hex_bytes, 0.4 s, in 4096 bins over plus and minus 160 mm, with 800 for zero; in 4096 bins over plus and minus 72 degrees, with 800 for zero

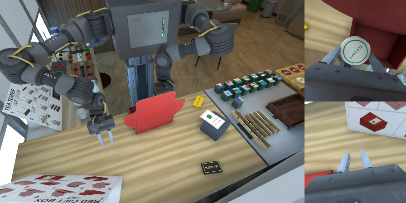R -205 666 343, 17 88 -43, -93 0 -37, 32. L 69 668 614, 4 100 -8, -93 0 -38, 87. Base. Camera 787, 0 74 67, 100 -1 0

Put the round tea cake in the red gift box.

800800800800800800B5380BB2FA5380988880041B800800800
